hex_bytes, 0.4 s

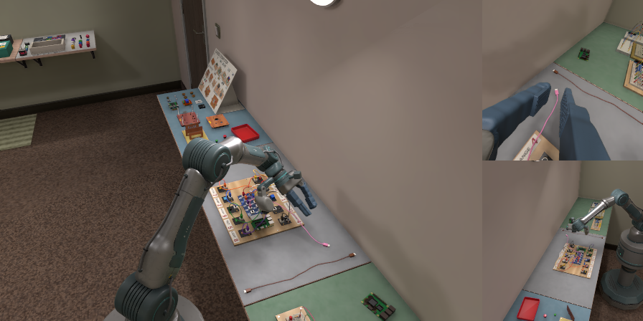R 217 925 958, 61 61 -51, -71 13 -69, 22. Base. Camera 1063, -2 58 81, 100 3 0

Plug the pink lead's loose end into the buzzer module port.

78B800AB88FC9984F8C0D800800800
